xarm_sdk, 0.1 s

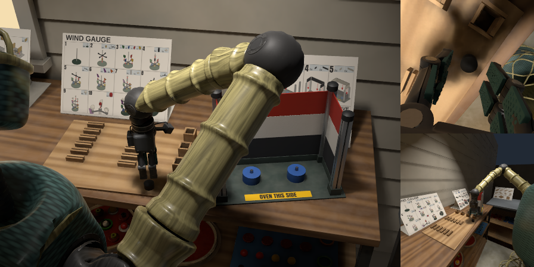R 568 49 88, 0 0 -100, -87 -50 0, 51. Base. Camera -322 -611 1040, 70 38 -61, 45 -89 -3
arm.set_servo_cartesian([567.8, 49.5, 87.8, -179.8, 0.1, -60.1])
arm.set_gripper_position(385)
base.move(0.0, 0.0, 0.0)

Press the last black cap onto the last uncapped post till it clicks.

arm.set_servo_cartesian([561.8, 50.0, 81.2, -179.9, 0.1, -60.1])
base.move(0.1, 0.0, 0.0)
